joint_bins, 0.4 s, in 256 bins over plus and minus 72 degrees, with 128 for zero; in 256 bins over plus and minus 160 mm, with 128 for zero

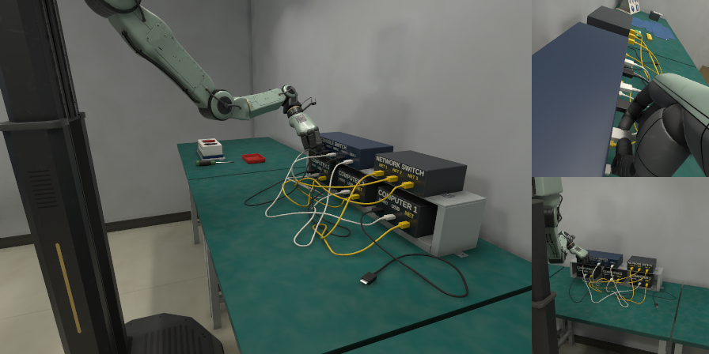R joints -25 38 60 -43 -104 121, 716 120 948, 31 -8 -95, -16 -99 3, 0, tips 17 44 127, 24 71 130, 8 54 76, -14 52 68. Torso joints 720. Base. Camera 181 -923 1211, 28 91 -30, 95 -30 -2

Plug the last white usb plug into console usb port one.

128 128 127 128 128 128 0 128 128 128 128 128 128 128 128 128 128 128 128 128 128 128 128
